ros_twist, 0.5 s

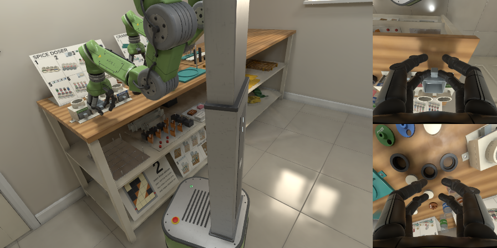R 448 -266 977, 6 -4 -100, 70 72 1, 27, tips 18 -22 147, 18 21 147, -18 15 146, -18 -22 147. L 409 116 927, 24 -9 -97, 34 94 0, 27, tips 19 21 146, 18 -21 147, -18 -14 145, -18 13 145. Base. Camera -269 740 1333, 35 -77 -53, -93 -36 -9

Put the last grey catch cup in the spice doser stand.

right_twist: {linear: {x: 0.177, y: -0.206, z: 0.005}, angular: {x: 0.08, y: 0.07, z: -0.54}}
right_gripper: {position: 0.027}
right_thumb: {thumb_x: 0.000, thumb_y: 0.000, thumb_z: 0.000}
right_index: {index_x: 0.000, index_y: 0.000, index_z: 0.000}
right_middle: {middle_x: 0.000, middle_y: 0.000, middle_z: 0.000}
right_ring: {ring_x: 0.000, ring_y: 0.000, ring_z: 0.000}
left_twist: {linear: {x: -0.001, y: -0.048, z: -0.044}, angular: {x: 0.01, y: 0.01, z: 0.00}}
left_gripper: {position: 0.027}
left_thumb: {thumb_x: 0.000, thumb_y: 0.000, thumb_z: 0.000}
left_index: {index_x: 0.000, index_y: 0.000, index_z: 0.000}
left_middle: {middle_x: 0.000, middle_y: 0.000, middle_z: 0.000}
left_ring: {ring_x: 0.000, ring_y: 0.000, ring_z: 0.000}
cmd_vel: {linear: {x: 0.000, y: 0.000}, angular: {z: 0.000}}
